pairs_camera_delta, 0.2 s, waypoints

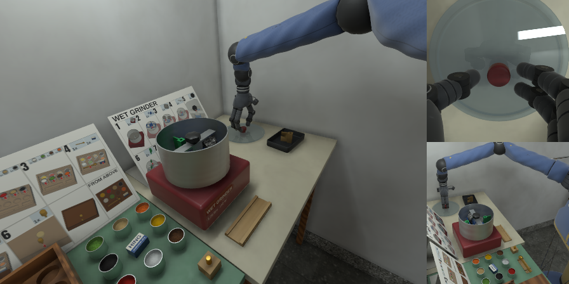R 155 -87 1019, 9 85 52, -76 39 -52, 48, tips 0 -36 176, 15 34 178, -15 35 178. Base. Camera 1303, -9 -86 -51

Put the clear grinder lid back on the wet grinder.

position x=+1 y=+8 z=+5 rotation rx=+0.1 ry=-0.1 rz=+0.1 grip=-9 thumb thumb_x=+0 thumb_y=+7 thumb_z=+0 index index_x=+0 index_y=-8 index_z=+0 middle middle_x=+0 middle_y=-8 middle_z=+0 | base forward=+0 left=+0 turn_left=+0.0
